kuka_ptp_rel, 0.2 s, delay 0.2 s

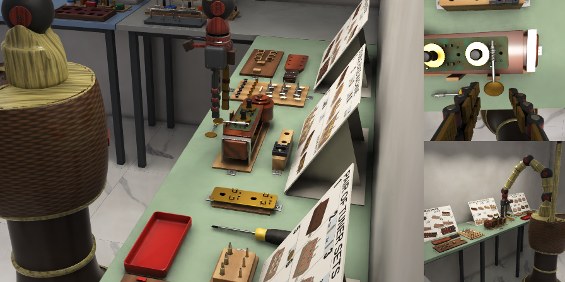R joints 12 8 38 102 0 32 12, 502 -100 136, 0 0 -100, -41 -91 0, 46. Torso joints 264. Camera 243 -1487 779, 15 87 -47, 98 -17 0

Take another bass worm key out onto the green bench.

PTP_REL {A1 -0.08, A2 1.01, A3 0.66, A4 -0.37, A5 0.00, A6 -1.29, A7 0.07}
